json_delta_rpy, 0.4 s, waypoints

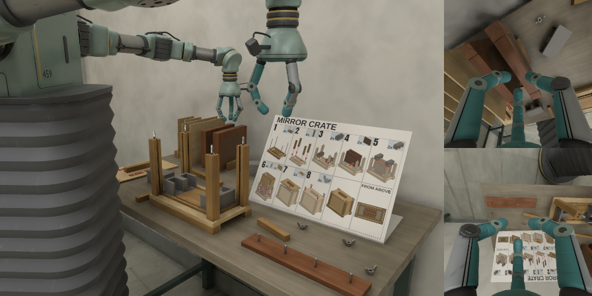R 596 -92 1160, 0 0 -100, -34 94 0, 41, tips 0 -28 146, 25 14 146, -25 14 147. L 487 628 1013, 0 0 -100, 80 -60 0, 28, tips 0 22 147, 19 -11 147, -19 -11 147. Base. Camera 508 -770 1261, -4 96 -26, 100 4 -1

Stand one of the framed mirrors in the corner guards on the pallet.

{"right": {"position": {"x": 0.2, "y": 0.1, "z": -0.1}, "thumb": {"thumb_x": 0.0, "thumb_y": -0.1, "thumb_z": 0.0}, "index": {"index_x": 0.1, "index_y": 0.1, "index_z": -0.1}, "middle": {"middle_x": -0.3, "middle_y": 0.3, "middle_z": 0.1}}, "left": {"position": {"x": -0.8, "y": -0.6, "z": -27.8}, "grip": 0.36, "thumb": {"thumb_x": 0.0, "thumb_y": 12.0, "thumb_z": 0.0}, "index": {"index_x": 11.0, "index_y": -6.0, "index_z": 0.0}, "middle": {"middle_x": -10.0, "middle_y": -6.0, "middle_z": 0.0}}, "base": {"forward": 0.0, "left": -0.1, "turn_left": 0.0}}
